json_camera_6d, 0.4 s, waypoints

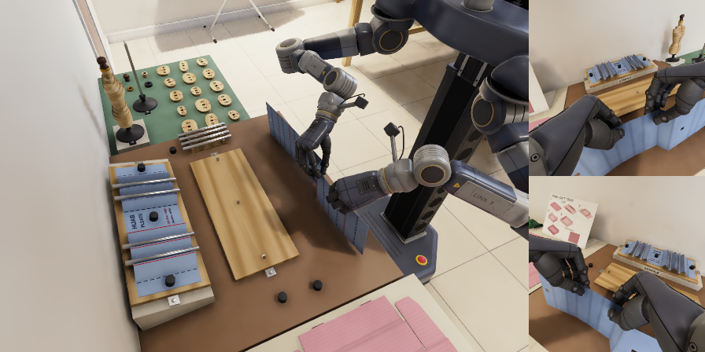R 144 -11 889, 17 92 35, -85 32 -42, 6, tips 15 34 124, 22 54 127, 4 56 125, -13 53 122, -28 57 109. L 178 45 838, -24 28 93, 94 -19 30, 0, tips 16 -42 124, 21 -53 126, 4 -51 125, -12 -48 121, -28 -49 109. Base. Camera 790, -1 -67 -74
{"right": {"position": [0.144, -0.011, 0.889], "rotation": [0.494, 0.227, -0.839, -0.852, 0.317, -0.416], "gripper": 0.006, "thumb": [0.015, 0.034, 0.124], "index": [0.022, 0.054, 0.127], "middle": [0.004, 0.056, 0.125], "ring": [-0.013, 0.053, 0.122], "little": [-0.028, 0.057, 0.109]}, "left": {"position": [0.178, 0.045, 0.838], "rotation": [-0.259, -0.940, 0.221, 0.936, -0.188, 0.297], "gripper": 0.000, "thumb": [0.016, -0.042, 0.124], "index": [0.021, -0.053, 0.126], "middle": [0.004, -0.051, 0.125], "ring": [-0.012, -0.048, 0.121], "little": [-0.028, -0.049, 0.109]}, "base": [0.000, 0.000, 0.000]}

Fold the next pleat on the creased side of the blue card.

{"right": {"position": [0.143, -0.008, 0.888], "rotation": [0.555, 0.193, -0.809, -0.805, 0.370, -0.463], "gripper": 0.000, "thumb": [0.017, 0.050, 0.119], "index": [0.020, 0.041, 0.121], "middle": [0.004, 0.051, 0.123], "ring": [-0.013, 0.047, 0.122], "little": [-0.028, 0.049, 0.109]}, "left": {"position": [0.174, 0.048, 0.836], "rotation": [-0.261, -0.939, 0.222, 0.935, -0.190, 0.299], "gripper": 0.000, "thumb": [0.020, -0.077, 0.103], "index": [0.019, -0.029, 0.115], "middle": [0.005, -0.042, 0.120], "ring": [-0.012, -0.045, 0.119], "little": [-0.028, -0.049, 0.109]}, "base": [0.000, -0.001, 0.000]}
